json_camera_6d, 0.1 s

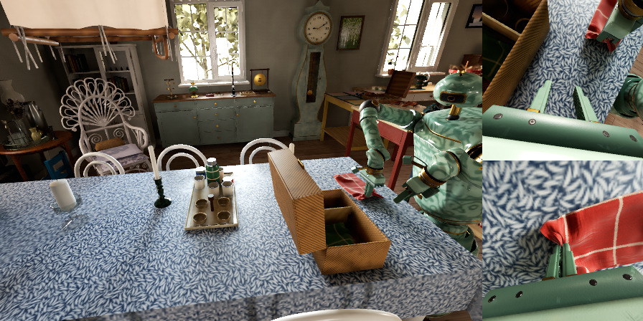R 612 161 1099, 4 89 46, -13 -45 88, 3. L 589 138 830, -16 63 76, 92 -19 35, 40. Base. Camera 683, -3 -90 -44
{"right": {"position": [0.612, 0.161, 1.099], "rotation": [-0.991, 0.092, -0.100, -0.131, -0.448, 0.884], "gripper": 0.003}, "left": {"position": [0.589, 0.138, 0.830], "rotation": [-0.369, -0.750, 0.549, 0.916, -0.194, 0.351], "gripper": 0.040}, "base": [0.000, 0.000, 0.000]}

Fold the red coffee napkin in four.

{"right": {"position": [0.611, 0.146, 1.096], "rotation": [-0.991, 0.092, -0.100, -0.130, -0.429, 0.894], "gripper": 0.000}, "left": {"position": [0.588, 0.138, 0.831], "rotation": [-0.369, -0.750, 0.549, 0.916, -0.194, 0.351], "gripper": 0.040}, "base": [0.000, 0.000, 0.000]}
